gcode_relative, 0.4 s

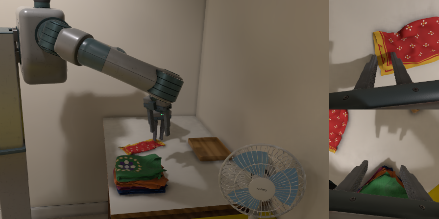R 519 -214 972, 14 -4 -99, 42 -90 9, 80. L 644 54 809, -3 -1 -100, -99 -12 3, 34. Base. Camera -101 -1444 1539, 44 84 -32, 89 -44 5

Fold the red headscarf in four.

T2 G91 G1 X-1.0 Y-1.6 Z-10.1
